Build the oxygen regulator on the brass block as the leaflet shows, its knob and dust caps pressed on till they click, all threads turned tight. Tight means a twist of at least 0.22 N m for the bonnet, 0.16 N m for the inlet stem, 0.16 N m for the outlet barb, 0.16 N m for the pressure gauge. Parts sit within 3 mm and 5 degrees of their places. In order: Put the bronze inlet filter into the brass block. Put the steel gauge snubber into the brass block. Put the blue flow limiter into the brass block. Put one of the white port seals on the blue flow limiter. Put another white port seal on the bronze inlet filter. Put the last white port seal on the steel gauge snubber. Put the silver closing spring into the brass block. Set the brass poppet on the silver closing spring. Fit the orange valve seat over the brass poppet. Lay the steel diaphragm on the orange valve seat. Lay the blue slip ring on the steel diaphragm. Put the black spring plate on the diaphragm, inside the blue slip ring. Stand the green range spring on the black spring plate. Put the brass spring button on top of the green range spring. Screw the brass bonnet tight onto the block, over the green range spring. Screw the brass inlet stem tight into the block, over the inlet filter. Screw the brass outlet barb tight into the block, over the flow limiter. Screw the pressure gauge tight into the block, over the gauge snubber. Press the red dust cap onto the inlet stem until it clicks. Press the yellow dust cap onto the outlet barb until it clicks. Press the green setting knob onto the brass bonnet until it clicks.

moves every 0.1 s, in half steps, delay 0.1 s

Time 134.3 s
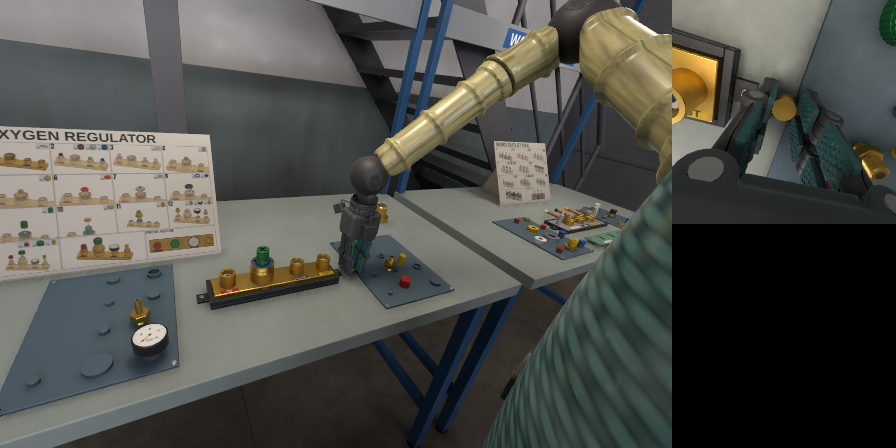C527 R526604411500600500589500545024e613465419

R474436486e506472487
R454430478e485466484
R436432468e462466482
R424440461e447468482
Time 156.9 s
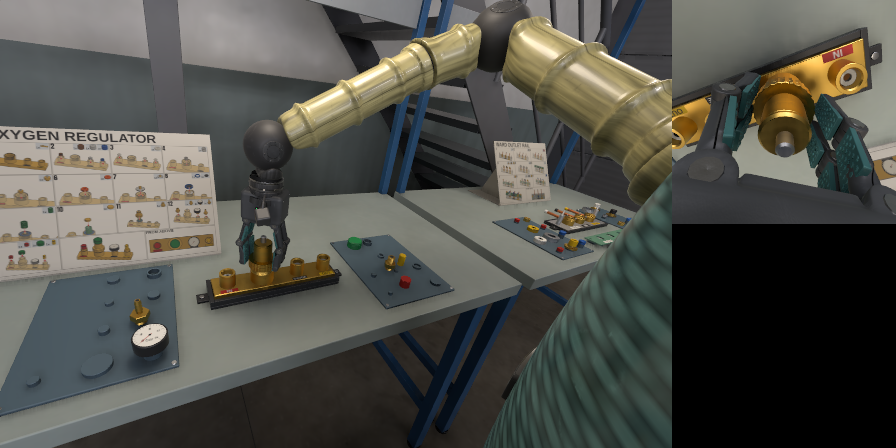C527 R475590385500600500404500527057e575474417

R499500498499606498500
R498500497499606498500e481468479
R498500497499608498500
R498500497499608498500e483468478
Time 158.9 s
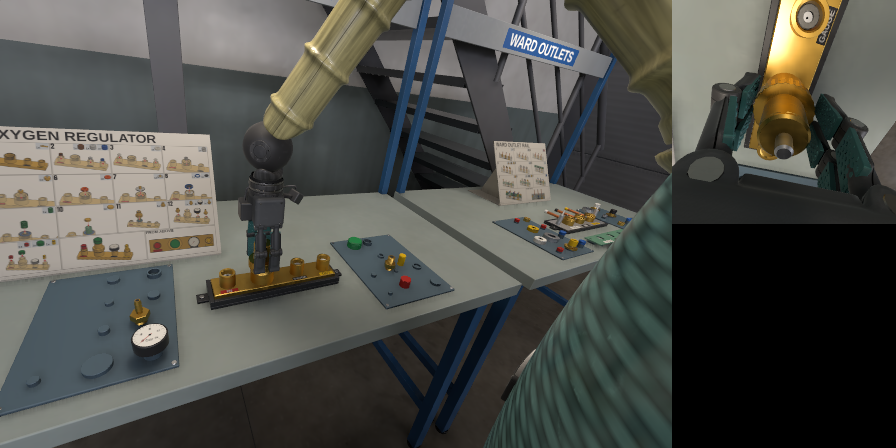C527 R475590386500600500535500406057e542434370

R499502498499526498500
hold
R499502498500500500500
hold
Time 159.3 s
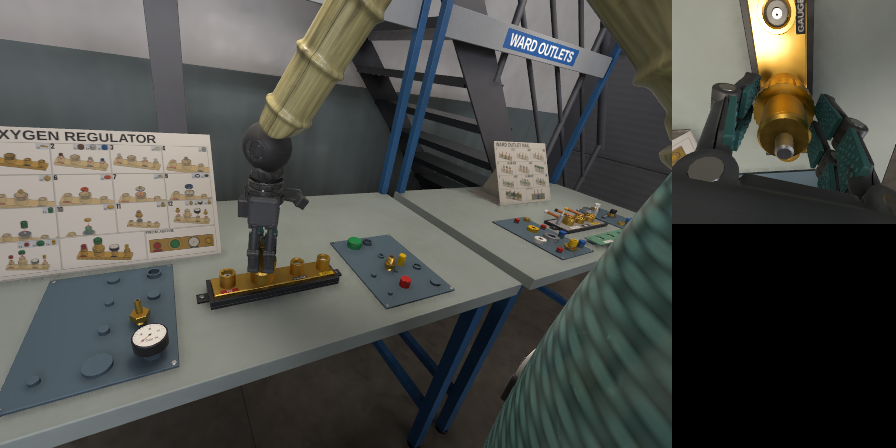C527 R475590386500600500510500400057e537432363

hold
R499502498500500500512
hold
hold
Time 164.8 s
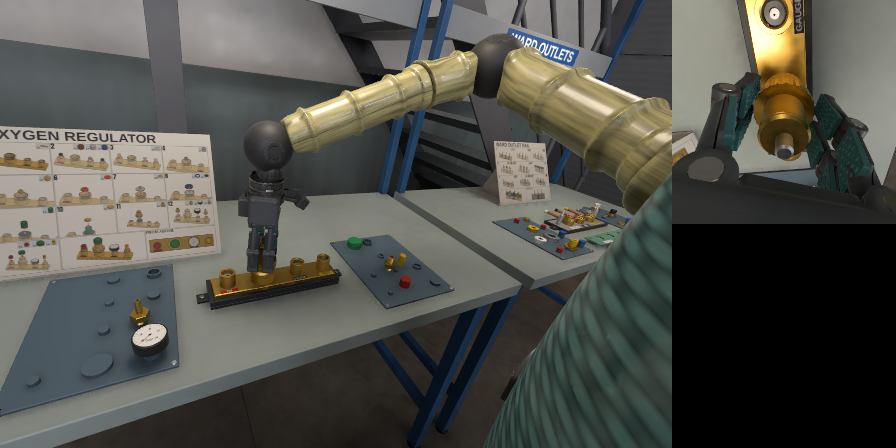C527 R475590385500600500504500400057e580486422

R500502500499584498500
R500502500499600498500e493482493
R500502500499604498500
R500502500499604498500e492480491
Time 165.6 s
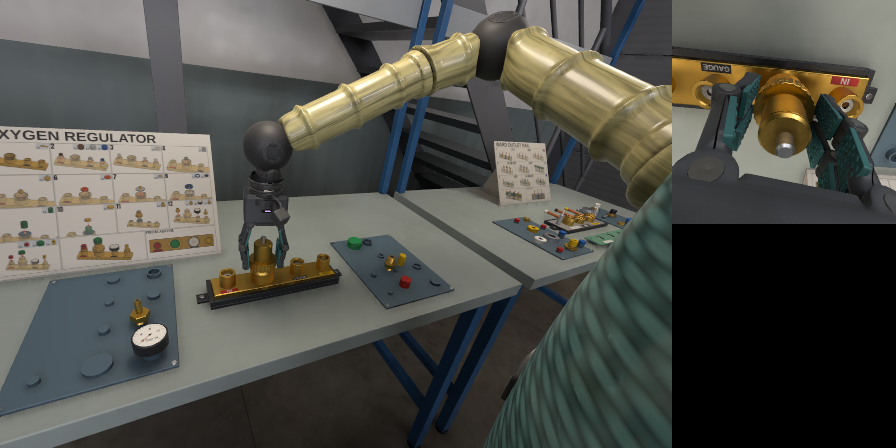C527 R475590385500600500402500482057e577478419

R500500500499604498500
R500500500499604498500e486472483
R500500500499606498500
R500500500499606498500e482470481
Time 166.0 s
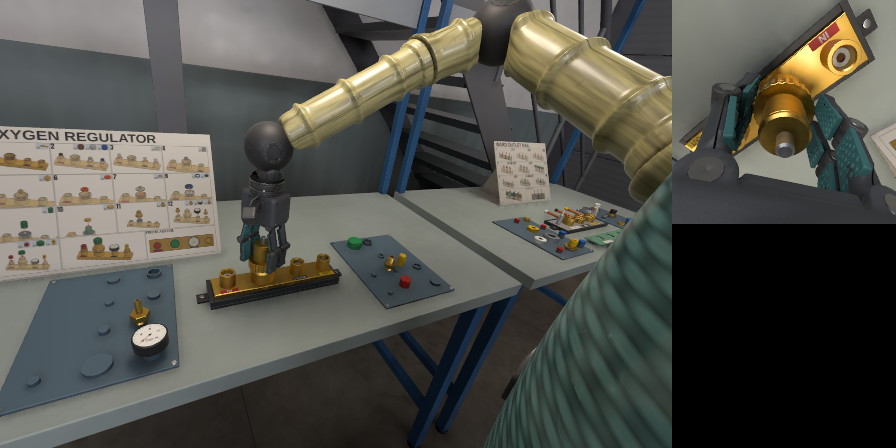C527 R475590385499600500417499556057e574472416

R500500500498606497500
R500502500498608497500e480468477
R499500498498608497500
R499500498498610497500e477464472
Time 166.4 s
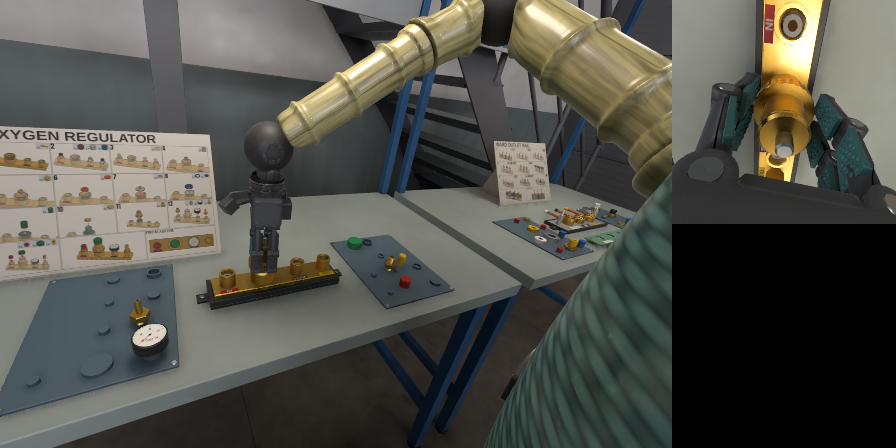C527 R475590386499600500482499598057e571464411

R499500498499610498500
R499500498499612498500e474460464
R501500497499614498500
R501502497499616498500e469456456
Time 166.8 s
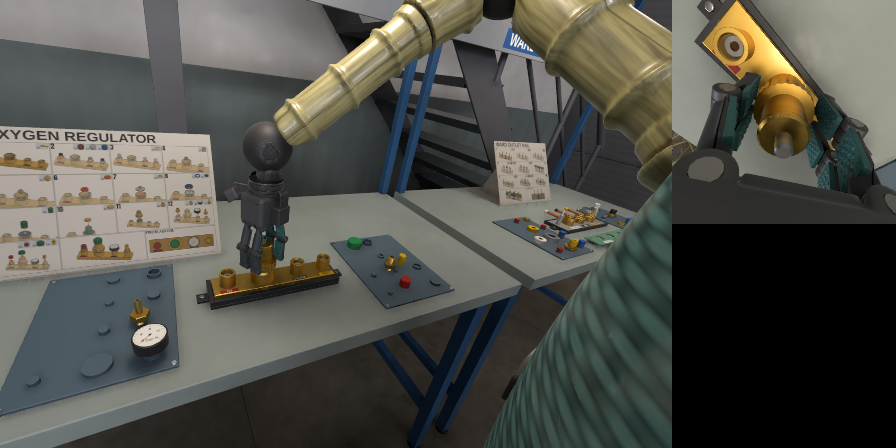C527 R475590386500600500561500579057e565455404

R501502497499616498500
R501502497499616498500e461456444
R501502497499616498500
R501502497499614498500e457460435
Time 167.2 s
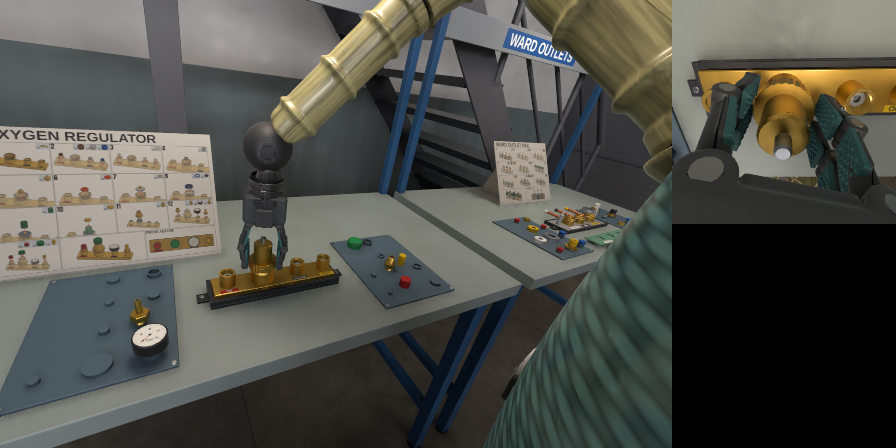C527 R475590386500600500600500505057e557446393

R501502497501614497500e453462433
R501502497501616497500
R501502497501614497500e450470428
R501502497499600496500
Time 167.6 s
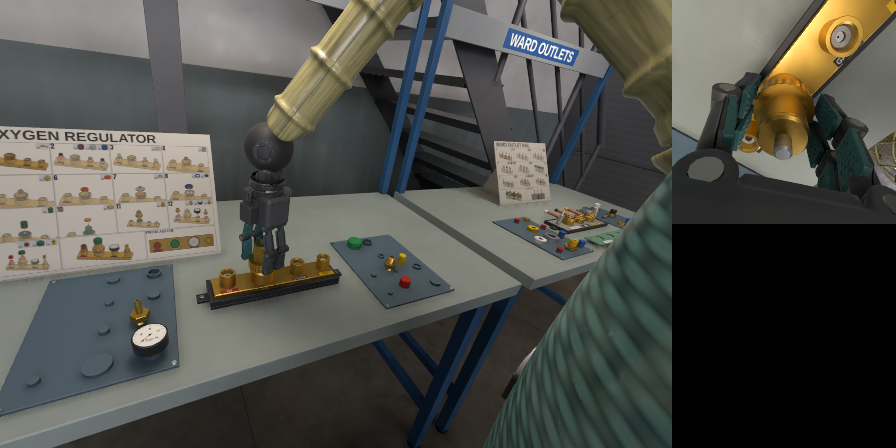C527 R475590386499600500576501435057e548437379

R502502499498586497500
R502502499499568498500e461488442
R502502499499554498500
R501502497501542497500
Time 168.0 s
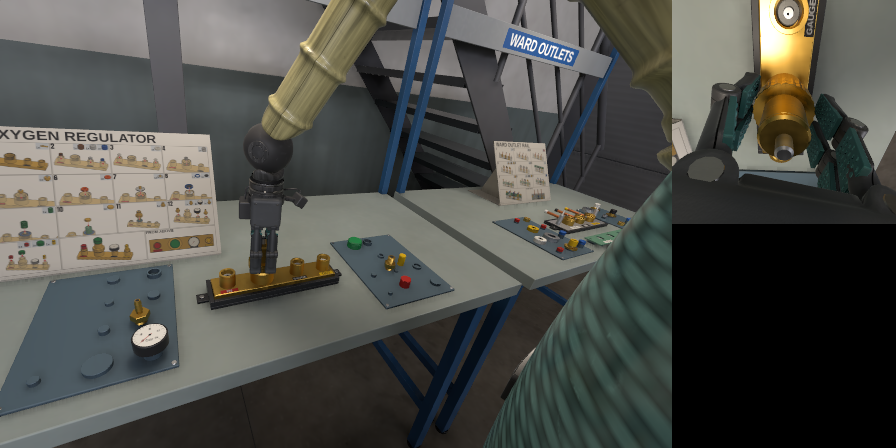C527 R475590386499600500518500402057e539433366

R502502499499534498500e472496461
R502502499500526500500
R500502500502520499500
R502502499502510499500
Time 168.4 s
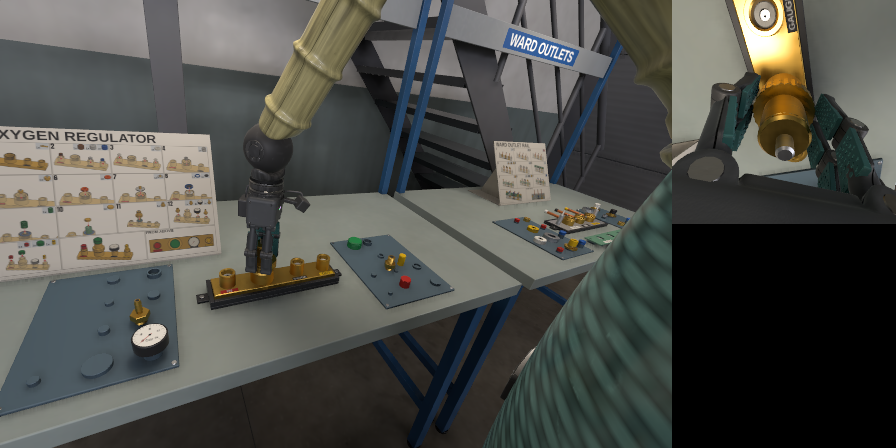C527 R475590386499600500496500400057e535432359

hold
hold
R502500499500502500512
hold
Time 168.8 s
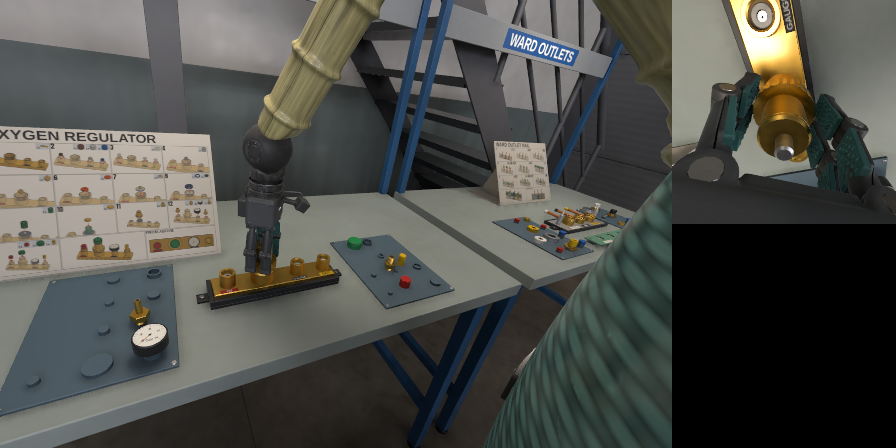C527 R475590386500600500493500400057e534432357

R500500500
hold
R500492500
R500476500
R499452498
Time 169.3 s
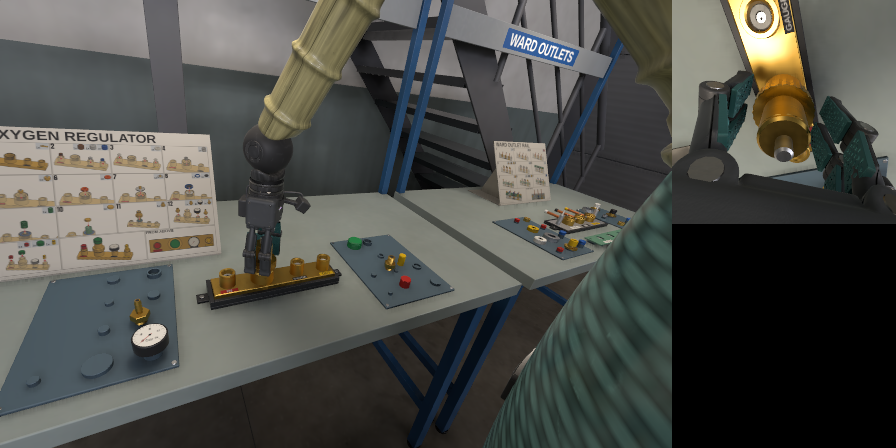C527 R475590386500600500493500400069e534432357

R499428498
R513430506500478500500
R539458515500440500500
R559486524499412498500e581490571
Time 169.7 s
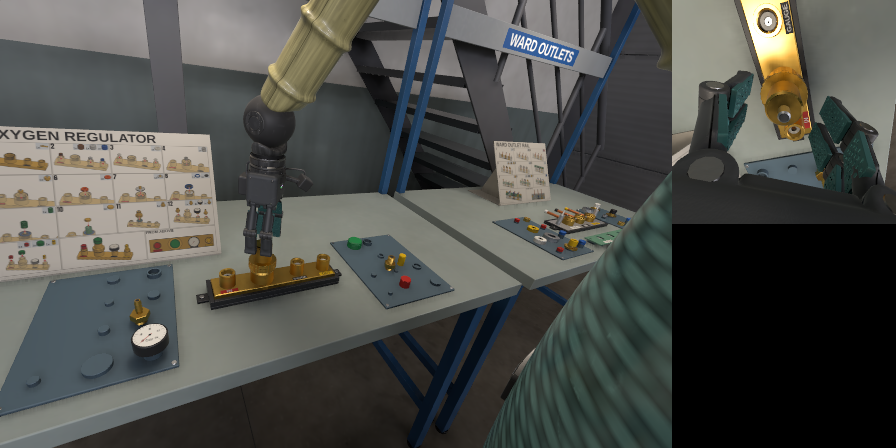C527 R476577386499600501498501400069e541424354

R564498527499404498500e587500584
R564500527500402500500e587506584
R561500524500402500500e587510581
R563502523500402500504e591516579
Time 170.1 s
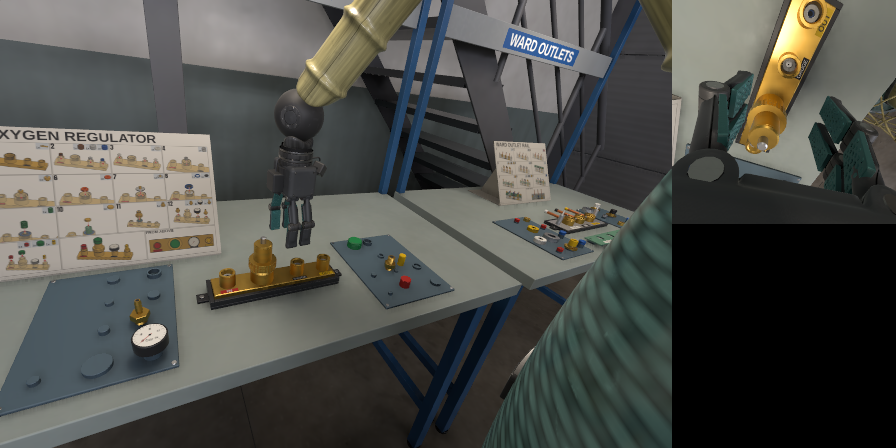C527 R489575391500600500562500422069e559423370

R563504526500402500500e593522575
R563504526500402500507e595526571
R563504526500402500500e598532569
R561504524500402500508e601536565
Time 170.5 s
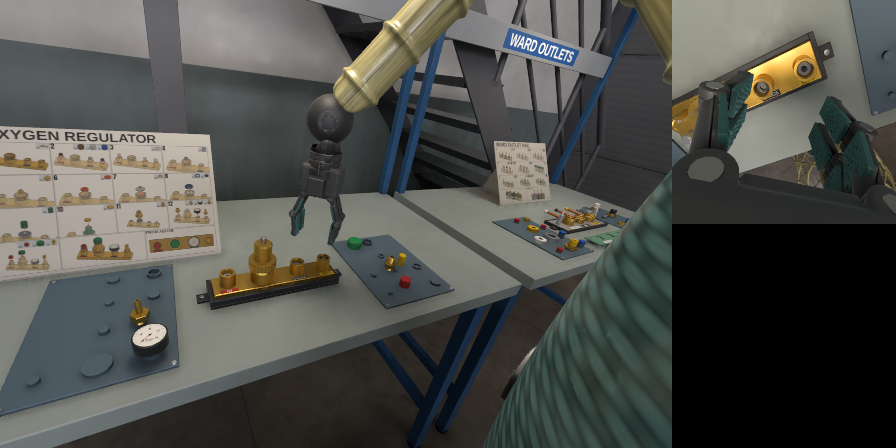C527 R503576397500600500599500484071e580427386

R564506525502402499500e600540561
R563508526503402501500e601544555
R563508526501402502500e601546548
R563508526500402500500e600548542
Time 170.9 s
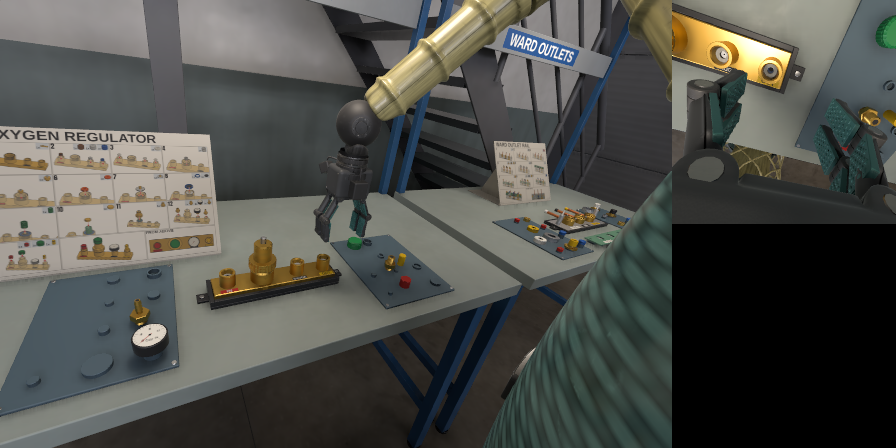C527 R516578402500600500584500555079e602436400

R563508526502402499500e596550537
R561510524502402499500e594550529
R561510524502400499500e592550523
R561510524502402499500e590550517
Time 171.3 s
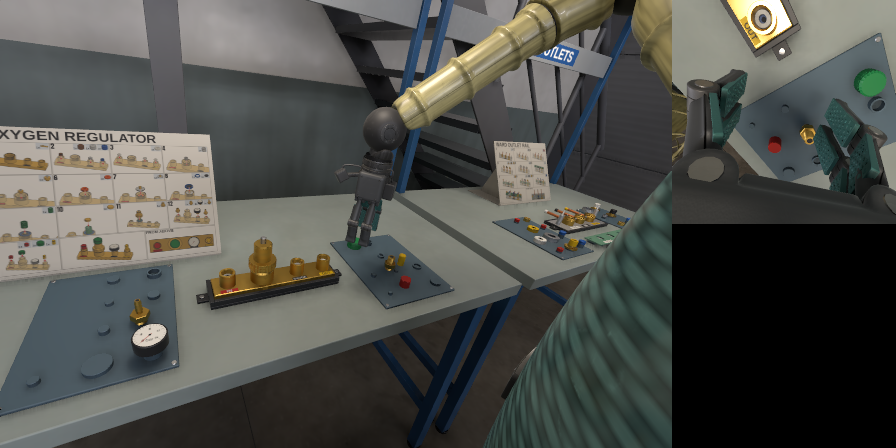C527 R530580408500600500525500597079e624447408

R563512526502402499500e590550513
R560514525502406499500e582548508
R556516523500412500500e573544505
R548520519500424500500e559538502
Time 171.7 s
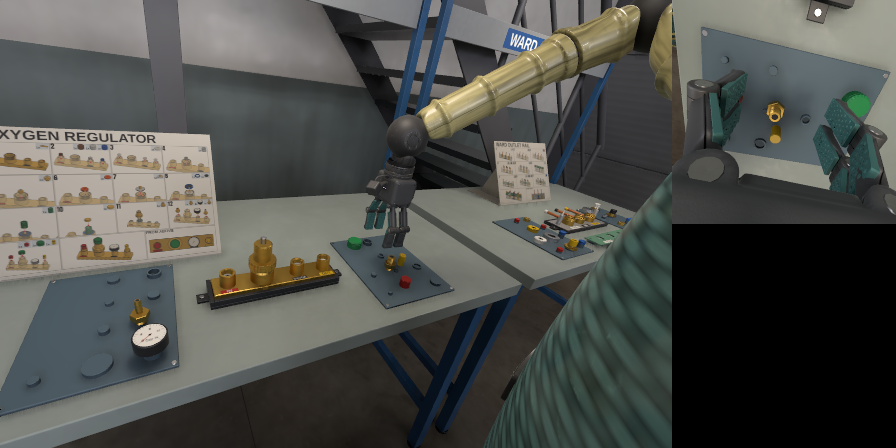C527 R543582413500600500454500589079e644458410

R539522515502438499500e544534502
R525524510502458499500
R509524503502480499500
R502520499
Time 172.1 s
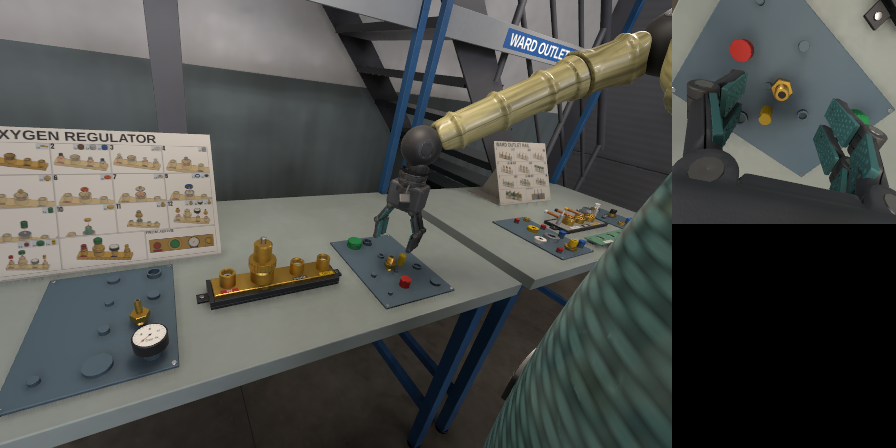C527 R552587416500600500419500559079e654466411

R499512498500500500500
R499506498
R500502500500500500500
hold
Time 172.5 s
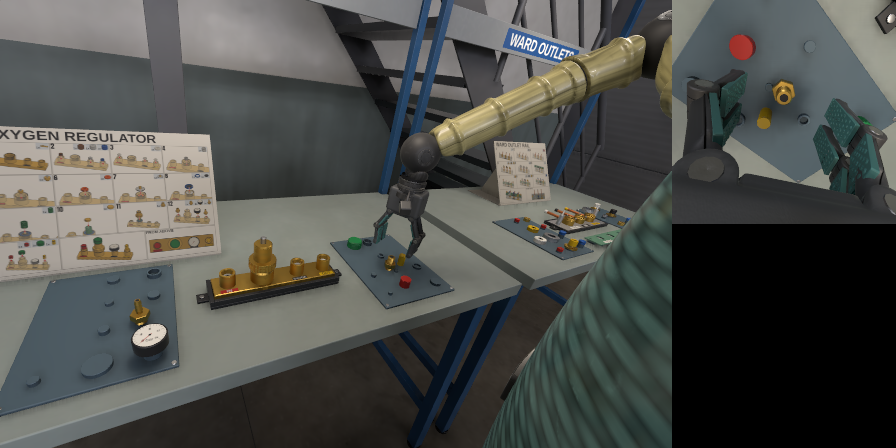C527 R552590416500600500418500557079e653466412

hold
hold
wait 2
R499500498
hold
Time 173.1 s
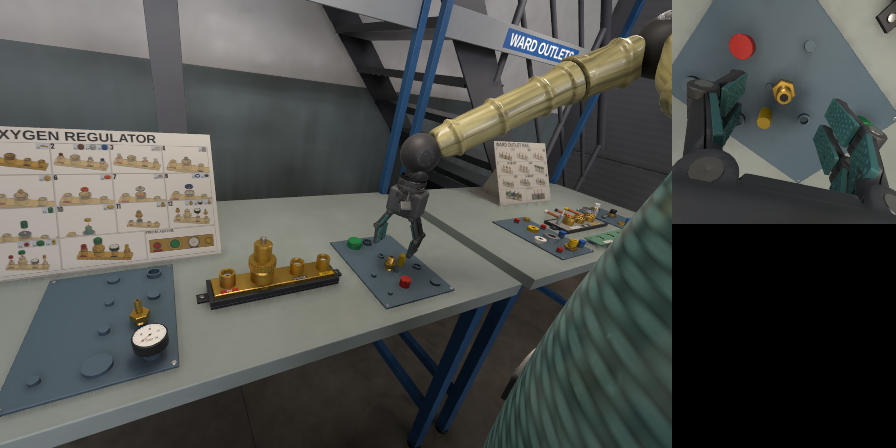C527 R552590417500600500418500557079e653466412

hold
hold
R501510497500500500467
R501520497
R501532497
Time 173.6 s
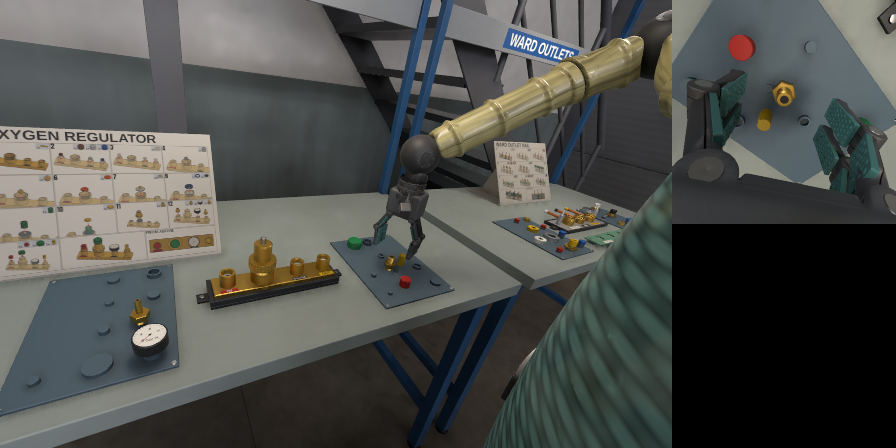C527 R553592416500600500418500557076e652467412

R499538498e487516513
R499536498e487518513
R500530500e488514510
R500522500
